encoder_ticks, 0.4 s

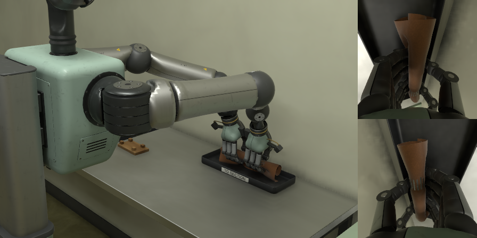R joints 92 20 -111 64 -55 1 -43, 731 -134 48, 31 10 -94, -95 0 -31, 19, tips 0 -19 145, 23 16 146, 0 17 147, -23 21 148. L joints 92 -7 -120 45 -54 9 -31, 732 -41 49, 33 -10 -94, 94 0 33, 24, tips 0 20 145, 23 -20 147, 0 -21 147, -23 -22 147. Torso joints 728. Base. Camera -534 -1041 759, 65 68 -34, 73 -69 1
3095,2272,785,2782,1421,2056,1559,19,0,-19,145,23,16,146,0,17,147,-23,21,148,3097,1963,686,2557,1437,2150,1695,24,0,20,145,23,-20,147,0,-21,147,-23,-22,147,728,0,0,2048

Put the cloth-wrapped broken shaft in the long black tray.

3078,2235,778,2708,1378,2132,1536,4,0,-12,142,23,14,145,0,13,145,-23,13,145,3068,1915,661,2448,1399,2256,1656,9,0,3,138,23,-10,144,0,-10,143,-23,-10,144,729,0,0,2048
